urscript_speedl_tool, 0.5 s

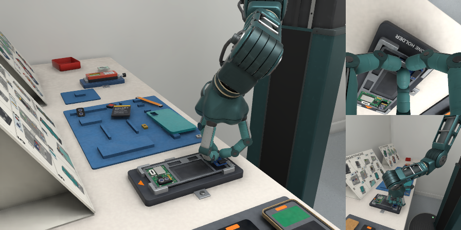R 88 342 571, -4 100 2, 45 4 -89, 8, tips 0 -12 136, 11 6 136, -10 6 136. Base. Camera 369, 0 40 92, 100 0 0

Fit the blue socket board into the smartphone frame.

speedl(in_tool([0.001, 0.002, 0.001, 0.00, 0.00, 0.01]), a=5)
rq_move(255)
set_thumb([0.000, -0.002, 0.001])
set_index([0.002, 0.001, 0.003])
set_middle([-0.002, 0.002, 0.000])
set_base([0.000, 0.000, 0.000])
